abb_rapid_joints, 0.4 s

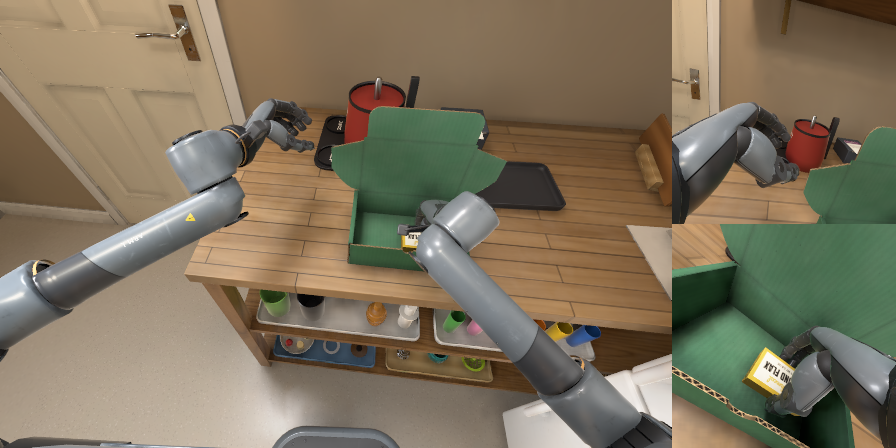R joints 8 31 -32 116 4 -77 47, 537 -177 23, 1 0 -100, 100 -8 1, 53, tips 17 8 124, 26 77 125, 6 77 125, -13 42 57. L joints 27 55 -41 117 9 -34 106, 629 80 222, 36 -72 -59, -93 -24 -27, 36, tips 17 -21 124, 26 -73 125, 6 -73 125, -15 -73 121. Torso joints 644. Base. Head 2 52. Camera 125 3 592, 61 2 -79, 3 -100 0
T_ROB_R: MoveAbsJ [8.2,31.2,-31.7,115.5,4.3,-77.2,47.2], vmax, fine, tool0;
T_ROB_R: g_MoveTo 53.0;
T_ROB_R: Set_thumb [17.0,7.8,123.9];
T_ROB_R: Set_index [26.3,77.3,124.8];
T_ROB_R: Set_middle [5.6,77.2,124.9];
T_ROB_R: Set_ring [-13.5,42.2,57.2];
T_ROB_L: MoveAbsJ [26.8,54.7,-41.3,117.1,9.2,-34.1,105.5], vmax, fine, tool0;
T_ROB_L: g_MoveTo 35.6;
T_ROB_L: Set_thumb [17.0,-20.7,123.7];
T_ROB_L: Set_index [25.9,-72.9,124.6];
T_ROB_L: Set_middle [5.6,-72.7,124.6];
T_ROB_L: Set_ring [-15.0,-73.5,121.1];
Set_torso [643.9];
Set_base [0.0,0.0,0.0];
Set_head [2.0,52.1];

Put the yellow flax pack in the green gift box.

T_ROB_R: MoveAbsJ [8.2,31.2,-31.7,115.6,4.3,-77.2,47.2], vmax, fine, tool0;
T_ROB_R: g_MoveTo 71.4;
T_ROB_R: Set_thumb [17.0,1.2,123.9];
T_ROB_R: Set_index [27.4,88.4,124.8];
T_ROB_R: Set_middle [5.6,89.3,124.9];
T_ROB_R: Set_ring [-13.5,41.1,62.2];
T_ROB_L: g_MoveTo 35.3;
T_ROB_L: Set_thumb [17.0,-20.5,123.8];
T_ROB_L: Set_index [25.8,-72.9,124.3];
T_ROB_L: Set_middle [5.6,-72.0,124.1];
T_ROB_L: Set_ring [-15.1,-74.3,121.1];
